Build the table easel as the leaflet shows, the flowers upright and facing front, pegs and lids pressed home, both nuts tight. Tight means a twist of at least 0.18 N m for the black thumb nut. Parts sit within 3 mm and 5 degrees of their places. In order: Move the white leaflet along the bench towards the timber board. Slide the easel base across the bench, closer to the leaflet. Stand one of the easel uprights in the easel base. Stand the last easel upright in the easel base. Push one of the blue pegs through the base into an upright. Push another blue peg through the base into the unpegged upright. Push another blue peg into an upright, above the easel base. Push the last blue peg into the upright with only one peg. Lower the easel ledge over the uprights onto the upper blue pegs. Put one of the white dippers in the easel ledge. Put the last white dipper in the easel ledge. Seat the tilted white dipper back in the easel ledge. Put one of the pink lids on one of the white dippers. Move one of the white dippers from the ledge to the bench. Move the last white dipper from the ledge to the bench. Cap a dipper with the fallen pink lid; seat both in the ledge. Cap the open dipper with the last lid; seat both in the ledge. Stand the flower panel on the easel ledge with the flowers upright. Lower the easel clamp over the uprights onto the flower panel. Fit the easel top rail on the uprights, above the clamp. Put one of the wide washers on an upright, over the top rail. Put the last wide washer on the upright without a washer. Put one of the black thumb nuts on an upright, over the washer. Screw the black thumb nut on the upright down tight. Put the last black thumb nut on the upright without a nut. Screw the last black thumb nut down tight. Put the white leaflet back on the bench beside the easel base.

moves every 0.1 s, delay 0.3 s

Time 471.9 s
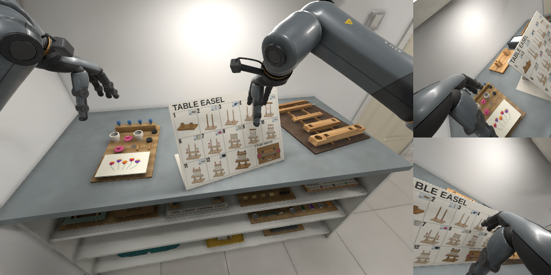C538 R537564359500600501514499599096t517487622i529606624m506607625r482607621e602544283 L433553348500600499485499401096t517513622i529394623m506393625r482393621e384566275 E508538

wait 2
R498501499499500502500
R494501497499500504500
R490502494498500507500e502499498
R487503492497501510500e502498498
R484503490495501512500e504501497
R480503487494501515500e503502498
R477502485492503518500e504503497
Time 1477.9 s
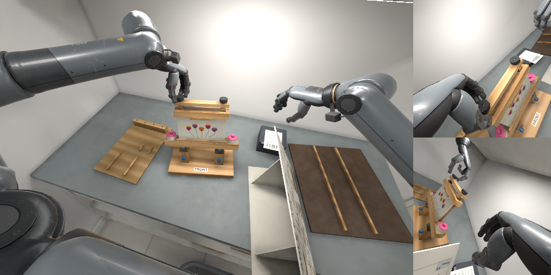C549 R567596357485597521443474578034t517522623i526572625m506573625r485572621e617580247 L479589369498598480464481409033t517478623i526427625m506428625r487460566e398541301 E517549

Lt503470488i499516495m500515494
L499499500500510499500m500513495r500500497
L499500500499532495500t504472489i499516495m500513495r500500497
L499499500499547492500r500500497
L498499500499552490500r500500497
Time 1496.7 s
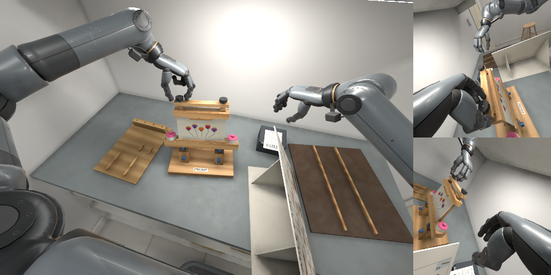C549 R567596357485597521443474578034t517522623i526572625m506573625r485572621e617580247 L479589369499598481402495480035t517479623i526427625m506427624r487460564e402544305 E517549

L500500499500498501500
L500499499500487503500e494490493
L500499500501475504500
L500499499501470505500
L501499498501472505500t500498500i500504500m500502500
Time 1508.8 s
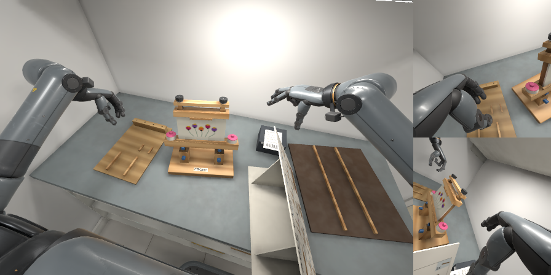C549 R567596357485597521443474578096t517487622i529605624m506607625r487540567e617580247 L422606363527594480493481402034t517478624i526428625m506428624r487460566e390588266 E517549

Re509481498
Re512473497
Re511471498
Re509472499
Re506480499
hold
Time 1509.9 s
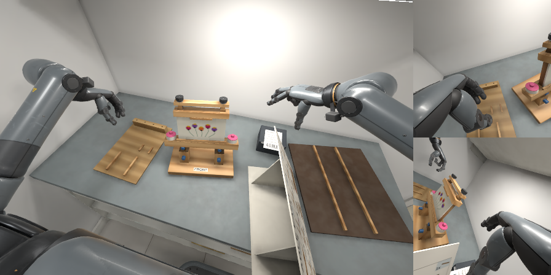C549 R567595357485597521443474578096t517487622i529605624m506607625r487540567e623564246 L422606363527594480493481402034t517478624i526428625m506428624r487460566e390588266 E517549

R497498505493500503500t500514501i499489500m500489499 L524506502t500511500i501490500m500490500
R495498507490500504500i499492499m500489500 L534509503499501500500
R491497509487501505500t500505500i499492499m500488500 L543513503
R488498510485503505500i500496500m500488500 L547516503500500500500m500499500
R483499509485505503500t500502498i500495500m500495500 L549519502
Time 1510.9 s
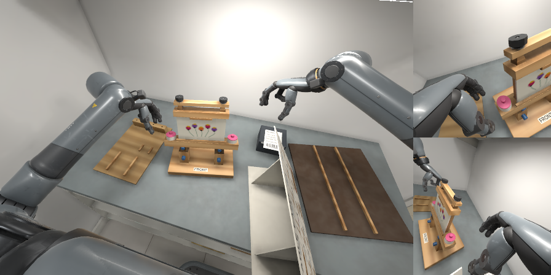C549 R557595362474596488453498588064t517506624i527586625m506586625r487540567e614562262 L456618364527594478492480402056t517490624i527417625m506417625r487460566e396594274 E517549

R471521501493514497500t500501500i500499500e487502512 L507504499
R472526499495516497500e489504509
R474529497497516497500
R478531495499516497500
R482530494500515498500
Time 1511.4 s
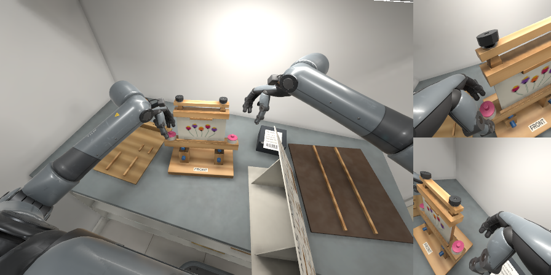C549 R542604364474594478477516596058t517510624i527583625m506584625r487540567e605562272 L466623364527594479492480402056t517490624i527417625m506417625r487460566e401597277 E517549

R485527494500513499500
R490519496501509499500
R495512497501506499500
R498504498
R500501499
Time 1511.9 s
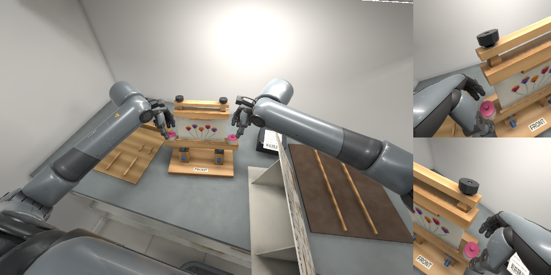C549 R531620362472595484504518598057t517510624i527583625m506584625r487540567e601569274 L465623363527594479492480402056t517490624i527417625m506417625r487460566e401597277 E517549

hold
hold
R500503499 L501503500
R499507499 L501506500501500500500
R497511498 L502510499
R496513497 L503513499501500501500
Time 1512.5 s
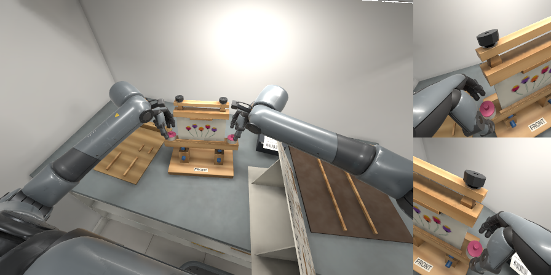C549 R530622361472595485508517598057t517510624i527583625m506584625r487540567e600571273 L465623363527594479492480402056t517490624i527417625m506417625r487460566e401597277 E517549

R496513496 L504513498
R497512496 L503510497
R498509495500500501500 L501506496
R498504495 L500501495
R499500496 L500499496
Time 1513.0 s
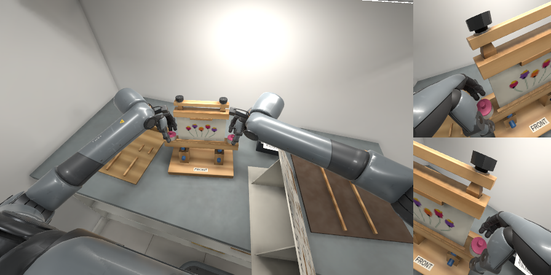C549 R529628360472595485508517598057t517510624i527583625m506584625r487540567e599574273 L467629363527594480492481402056t517490624i527417625m506417625r487460566e402599275 E517549

R500499496 L500499497
R500500497
R500500498 L500500498
R500500498m500499500 L500499498
R500499498 L500499498
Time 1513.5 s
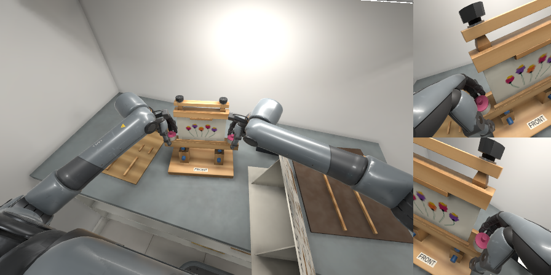C549 R528630358471595485508517598057t517510624i527583625m506584625r487540567e600576271 L467630361527594480492481402056t517490624i527417625m506417625r487460566e401600274 E517549

R500499498 L500500498
R500500498 L500500498
hold
R500500500 L500500500
R500500501 L500500501
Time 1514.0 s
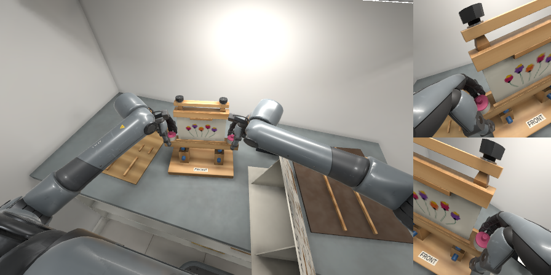C549 R528630357471595485507517598057t517510624i527583625m506584625r487540567e600576271 L467630360527594480492481402057t517490624i527417625m506416625r487460566e401600273 E517549

R500501502 L500500503m500502500
R500501504 L500501504
R501501505m500499500 L501501505m500501500
R500500505 L501500504
R500500504 L500500503m500499500
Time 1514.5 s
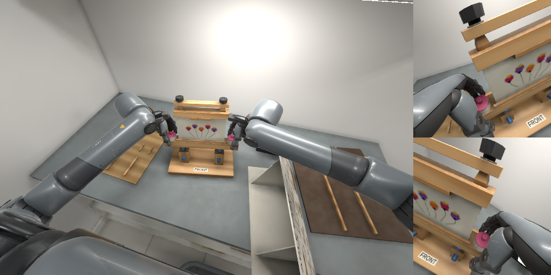C549 R528630357471595485508517598057t517510624i527583625m506583625r487540567e600576271 L467630361527594480492481402057t517490624i527417625m506417625r487460566e401600273 E517549

Rm500501500e500496502 L500500502
hold
hold
hold
R500499498 L500500498
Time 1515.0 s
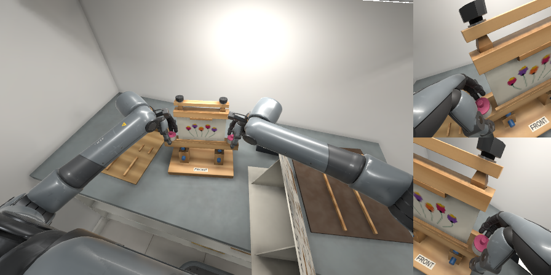C549 R528631359471595485507518598056t517510624i527583625m506583625r487540567e599575272 L467630363527594480492481402056t517490624i527417625m506417625r487460566e402600275 E517549

R500499497 L500500497
R500498496500499500500 L500499496
R500498495 L500498495
R500499496 L500499496
R500499497 L500499497
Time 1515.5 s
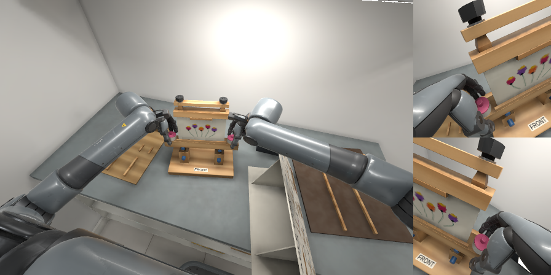C549 R528630359471595485507517598057t517510624i527583625m506583625r487540567e600575272 L467631362527594480492481402056t517490624i527417625m506417625r487460566e402600274 E517549

R500499498 L499500498
L499500498m500501500
R500500498m500499500 L500500497
hold
R500500498
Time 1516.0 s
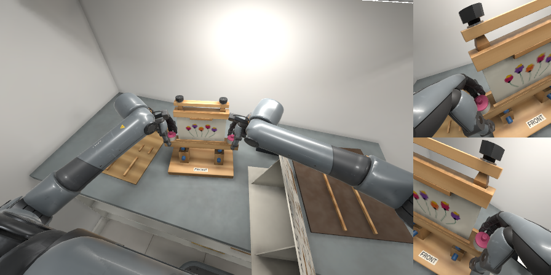C549 R528630357471595485507517598057t517510624i527583625m506584625r487540567e601575271 L467630360527594480492481402057t517490624i527417625m506416625r487460566e401600273 E517549

Lm500502500
R500500500 L501500500
R500500501 L501500501
R500500502 L500500502
R500501503 L500500503m500502500
R500501505m500499500 L500501505
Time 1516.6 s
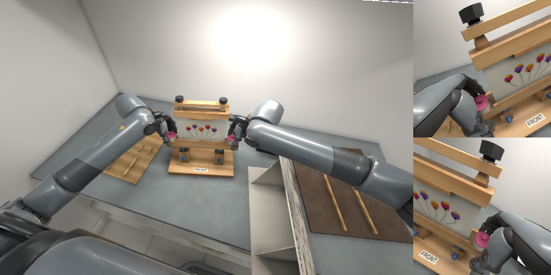C549 R528630357471595485507517598057t517510624i527583625m506584625r487540567e601575271 L467630360527594480492482402057t517490624i527417625m506416625r487460566e401600273 E517549

R500500506 L500501505
R500500505 L500500505m500499500
R500500503 L500500504
R500500502
hold
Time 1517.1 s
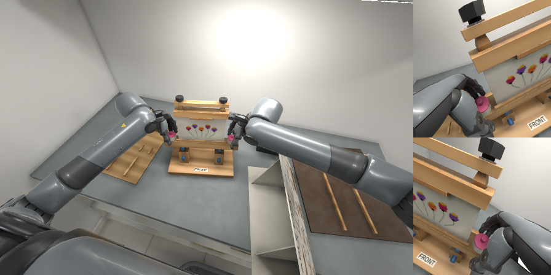C549 R528630359471595485507518598057t517510624i527583625m506583625r487540567e599575272 L467631362527594480492481402056t517490624i527417625m506418625r487460566e402600274 E517549

hold
hold
R501499500 L500499500
R501497500 L500497501
R502494501 L499493502
R502490502500500499500 L498490502
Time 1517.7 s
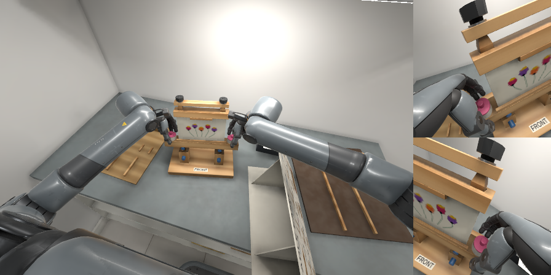C549 R528630360471595485507518598057t517510624i527583625m506583625r487540567e599575273 L467631363527594480492481402056t517490624i527417625m506417625r487460566e402600275 E517549

R503486502 L496487502
R505481502499499500500 L493484503500501500500
R508474498497496500500 L486485502501505500500
R510467493495492501500t500502500i500497500m500497500 L479488499502509501500
R511460486492487501500t500508500i500495500m500495500 L471495495504514502500
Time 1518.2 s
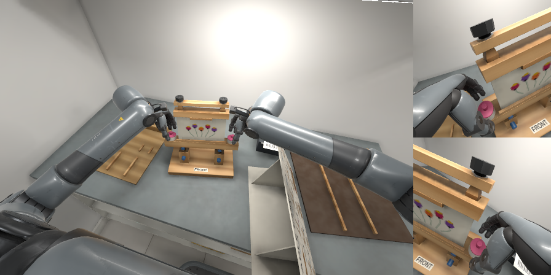C549 R529625361472595485507518598056t517510624i527583625m506583625r487540567e599573273 L466626364527594480492481402056t517490624i527417625m506417625r487460566e402598276 E517549

R511456479489483502500t500510500m500495500 L465502492506519502500
R508456473489479502500t500504500i500495500m500495500e509474499 L463507491506521503500
R506459469490477502500t500504500i500495500m500495500 L464510490507522503500
R505465467492476502500t500499500i500499500m500499500 L467512490508523503500
R504471466493475502500t501511498i500495499m500495498r500500498 L469513490508523504500
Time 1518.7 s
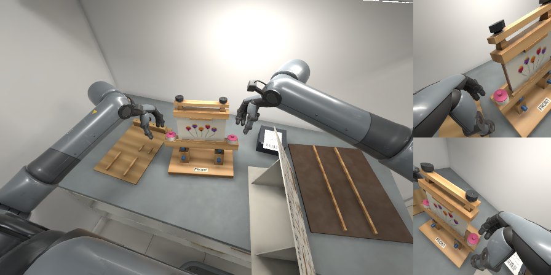C549 R535605353475591466485531594044t517518624i526578625m506578625r487540567e604563273 L451623362519596481468488406056t517490624i527417625m506417625r487460566e395593271 E517549

R503476467496475502500t500501500i500498500m500499500r500500499 L470515490508523504500
R503481468498475502500t500508498i500495499m500495499 L472516490509523504500
R504488471499475501500t499497501i500500501m500501501r500500501 L475515490508520504500
R506493473501475500500i500501500 L479514491506517504500
R508497474504475499500 L485510494505513504500
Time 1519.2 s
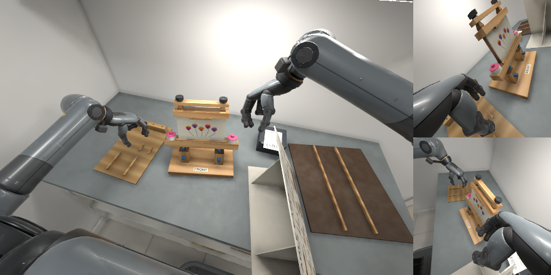C549 R537588334493586450444538574034t517523623i526573624m506573624r487540566e608555271 L433630357507599491432498427056t517490624i527417625m506417625r487460566e389589261 E517549

R509501474505476498500 L491506496503508503500
R510506474507477497500
R511511472508477495500e513500484
R510515468510478494500e515499480 L500500500500500500500
R509517465511480494500
